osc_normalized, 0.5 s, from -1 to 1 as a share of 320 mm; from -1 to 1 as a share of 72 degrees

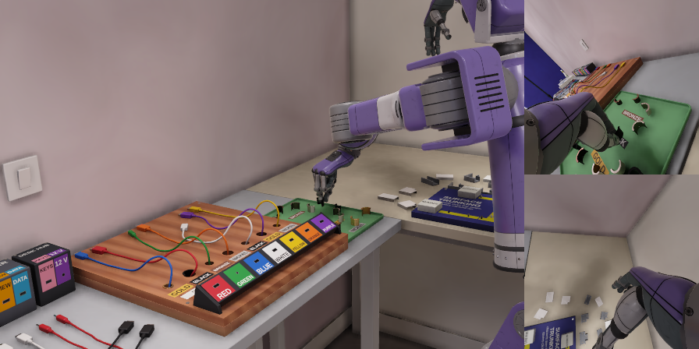R 562 -370 437, -44 18 -88, 83 -29 -47, 96, tips 15 -12 123, 21 106 124, 4 106 125, -13 107 122. L 555 90 58, 2 13 -99, -11 -99 -13, 0, tips 15 -39 125, 16 -52 126, 7 -44 67, -10 -41 60. Base. Camera -763 1141 645, 80 -52 -29, -55 -83 -5

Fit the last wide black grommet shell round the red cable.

[0.000, 0.000, 0.000, 0.000, 0.000, 0.000, -1.00, 0.000, 0.000, 0.000, 0.000, 0.000, 0.000, 0.000, 0.000, 0.000, 0.000, 0.000, 0.000, -0.139, 0.353, 0.211, -0.074, 0.013, -0.079, 1.00, 0.000, 0.000, 0.000, 0.000, 0.000, 0.000, 0.000, 0.000, 0.000, 0.000, 0.000, 0.000, 0.000, 0.000, 0.000]
